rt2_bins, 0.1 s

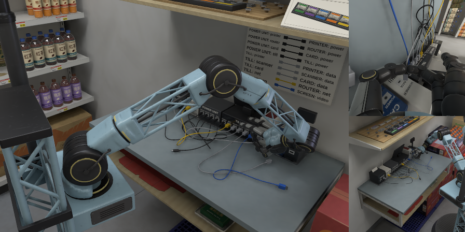R 818 -25 69, -4 86 -52, -13 51 85, 0, tips 0 -13 158, 30 95 176, 0 8 160, -30 97 176. Base. Camera -126 -818 851, 47 73 -49, 85 -53 2

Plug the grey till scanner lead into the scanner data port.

0 131 128 125 129 127 130 255 128 128 128 128 128 128 128 128 128 128 128 128 128 128 128
